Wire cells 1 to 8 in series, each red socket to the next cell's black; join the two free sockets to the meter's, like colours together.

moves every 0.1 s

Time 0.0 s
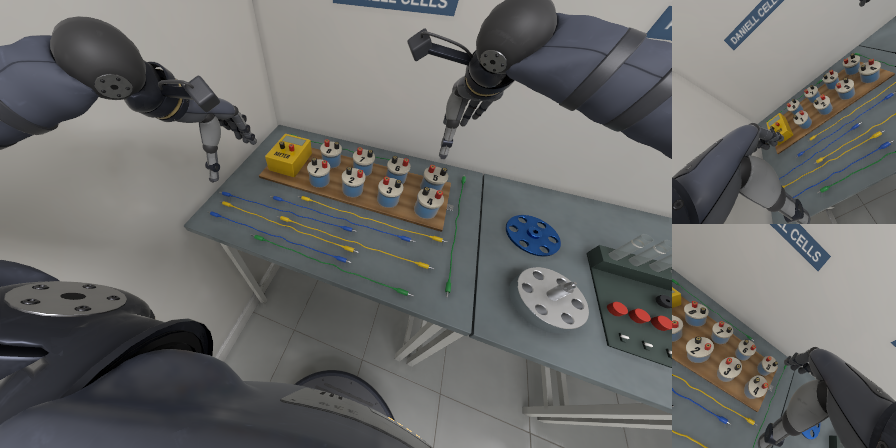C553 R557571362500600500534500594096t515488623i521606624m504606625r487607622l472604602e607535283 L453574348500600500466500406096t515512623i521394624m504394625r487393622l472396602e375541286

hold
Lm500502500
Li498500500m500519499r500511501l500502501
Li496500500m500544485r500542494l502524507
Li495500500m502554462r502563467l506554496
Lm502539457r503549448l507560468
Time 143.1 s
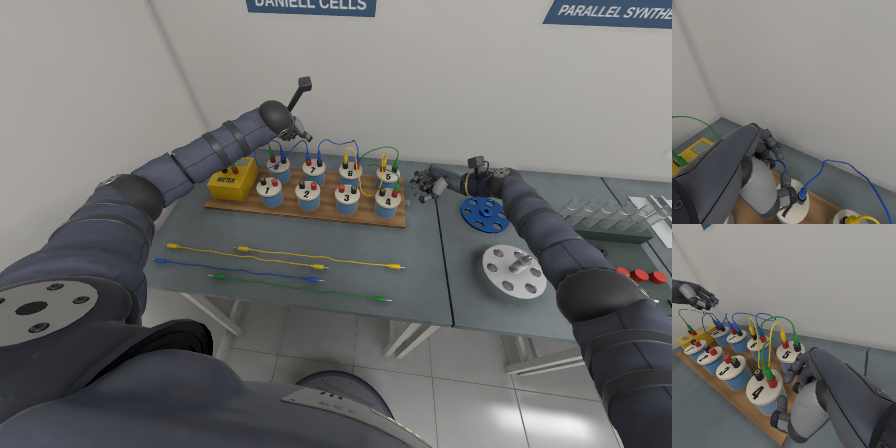C553 R557630379426566489485499599009t518530606i518564607m507544574r490541566l479539559e595584283 L478609418547581534559500419009t517470606i518436608m507456575r490460566l479460559e413579323

L502488500492513512500
L503488500493512512500
L503489500493512513500
L503489500494512513500
L503489500495513513500
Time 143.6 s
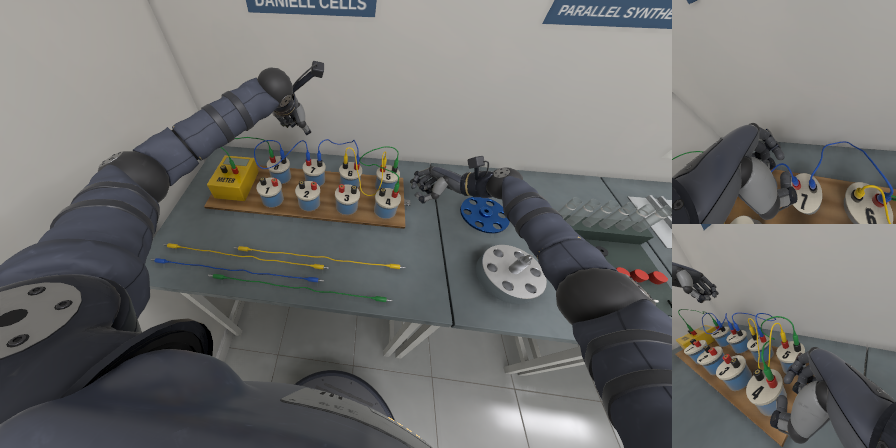C553 R557630379426566489485499599009t518530606i518564607m507544574r490541566l479539559e595584283 L479603417532594513539500408009t517470606i518436608m507456575r490460566l479460559e418572329

L504488500495513514500
L504489500495512514500
L506490500496512514500
L507491500497512514500
L509492500498512514500
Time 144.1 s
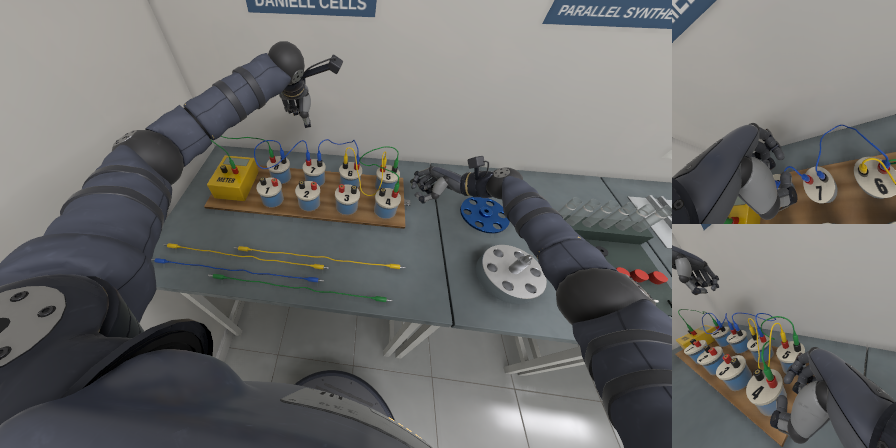C553 R557630379426566489485499599009t518530606i518564607m507544574r490541566l479539559e595584283 L481598417508600501516500401009t517470606i518436608m507456575r490460566l479460559e425565333

L510495500499512515500
L510499500500513515500
L511503499500513514500e513492505
L509506499500512514500
L507508499501512514500
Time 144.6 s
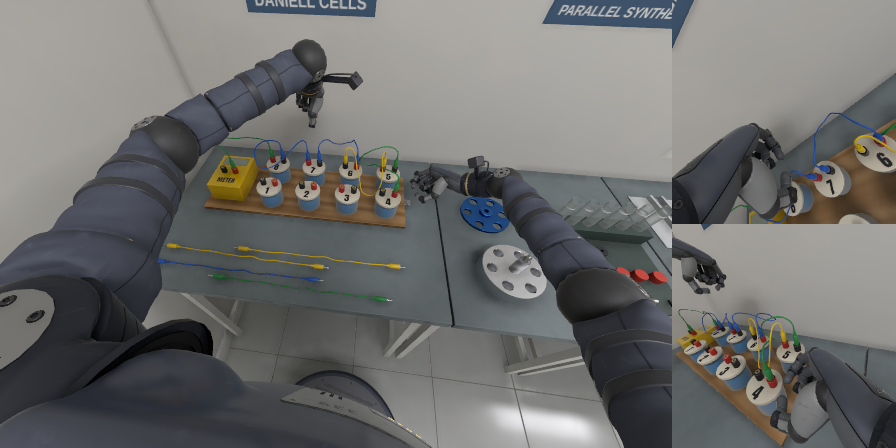C553 R557630379426566489485499599009t518530606i518564607m507544574r490541566l479539559e595584283 L485599417481598501493500400009t517470606i518436608m507456575r490460566l479460559e433561336

L506510499502512514500
L505510499502512514500
L505511499503512514500
L504511500504512514500
L503511500504513514500
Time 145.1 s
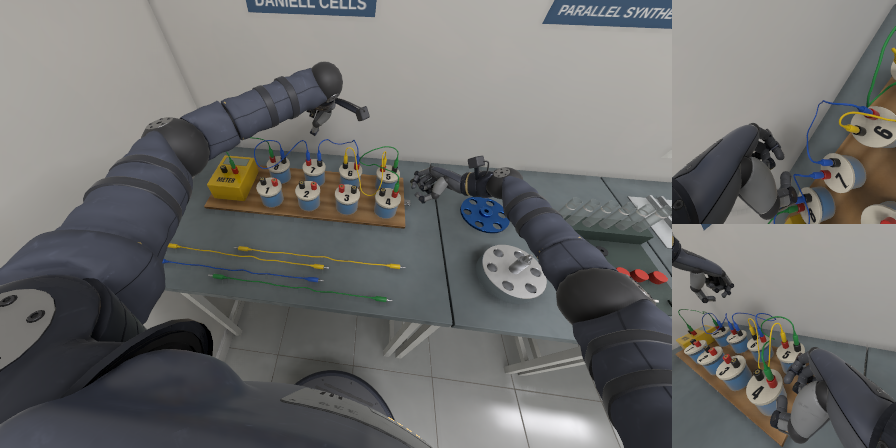C553 R557630379426566489485499599009t518530606i518564607m507544574r490541566l479539559e595584283 L487604417458590513471500404009t517470606i518436608m507456575r490460566l479460559e437562337

L502511499505513513500
L502512499506512513500
L501512499506512513500
L502511499506512512500
L502511499507512512500
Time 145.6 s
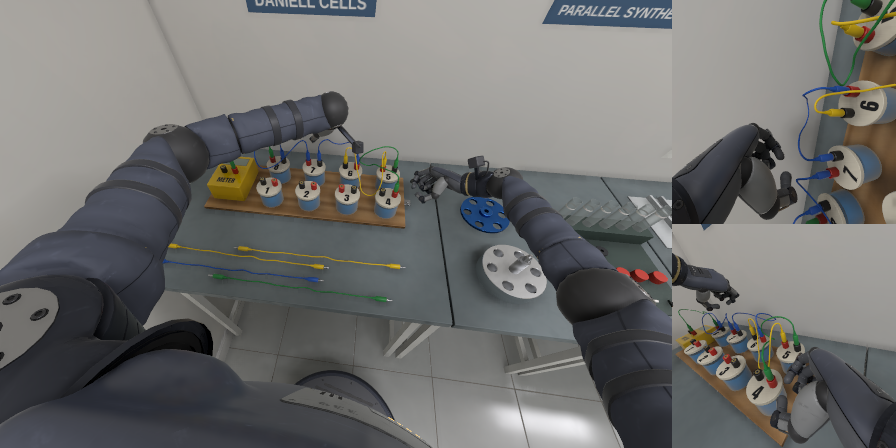C553 R557630379426566489485499599009t518530606i518564607m507544574r490541566l479539559e595584283 L487610418443575533450500414009t517470606i518436608m507456575r490460566l479460559e436564336

L502512499508513512500
L501512499509513511500e493504498
L500511499509512511500e493502498
L500511499509512511500
L501513499510512510500
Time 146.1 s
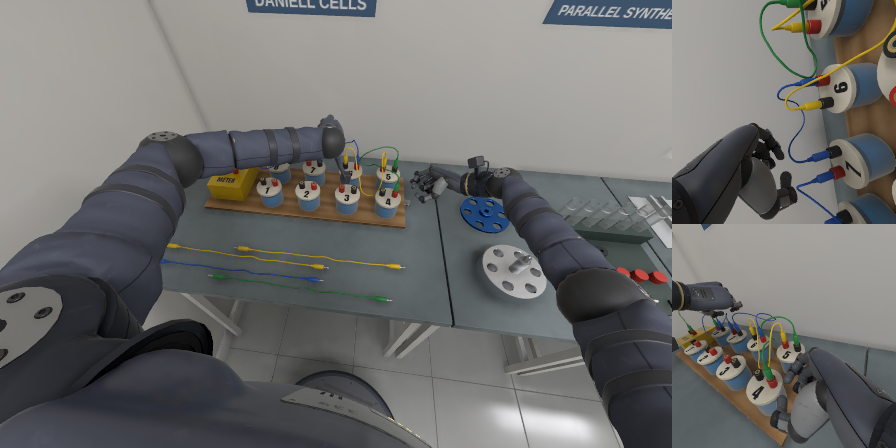C553 R557630379426566489485499599009t518530606i518564607m507544574r490541566l479539559e595584283 L488615418440555558431500428009t517470606i518436608m507456575r490460566l479460559e433567335

L500514499509511509500
L500509500505507505500
hold
L500500500
hold
L500502499501500500500
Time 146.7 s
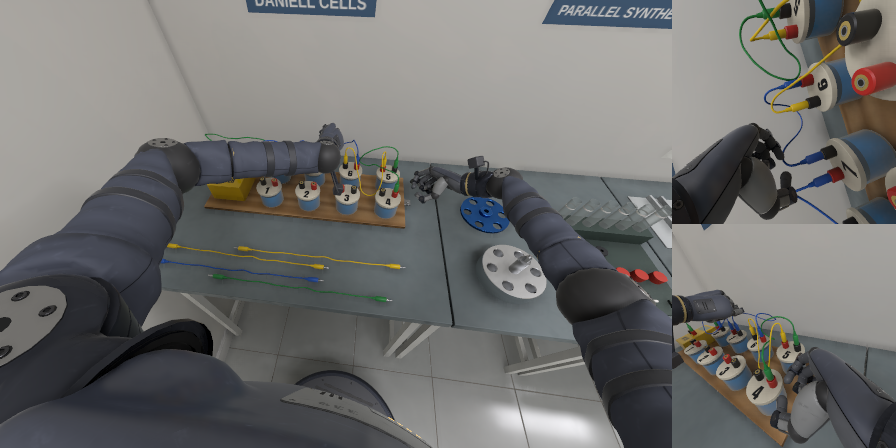C553 R557630379426566489485499599009t518530606i518564607m507544574r490541566l479539559e595584283 L488618419442547566425500434009t517470606i518436608m507456575r490460566l479460559e431569334

L500508500502501501500
L500514500502502502500
L500511500501502502500
L500505500501501501500
L500501500
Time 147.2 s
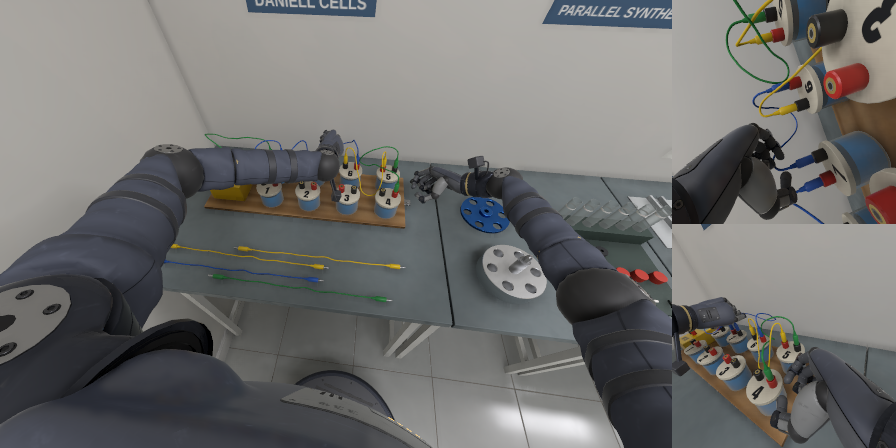C553 R557630379426566489485499599009t518530606i518564607m507544574r490541566l479539559e595584283 L488623419442543569423500436009t517470606i518436608m507456575r490460566l479460559e431572333

hold
hold
L497503504
L495506507
L495506507499500500500
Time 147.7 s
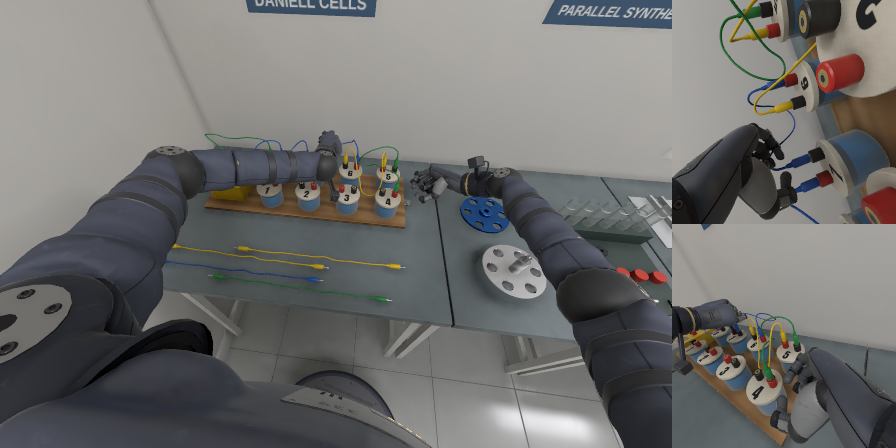C553 R557630379426566489485499599009t518530606i518564607m507544574r490541566l479539559e595584283 L486624421442544569423500436009t517470606i518436608m507456575r490460566l479460559e432572333

L497504506
hold
hold
hold
Lt500495500i501505500
hold
